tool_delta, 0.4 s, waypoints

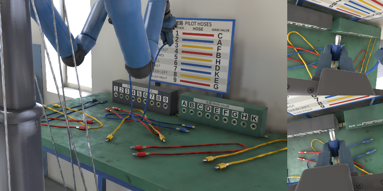R 109 117 1408, 24 84 49, 80 11 -59, 17. L -28 101 1517, 63 77 9, 64 -45 -62, 17. Base. Camera 495, 1 25 97, 100 -2 0

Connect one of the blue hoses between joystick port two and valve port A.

R463521564492476499483 L474417541521486504483 B500500500
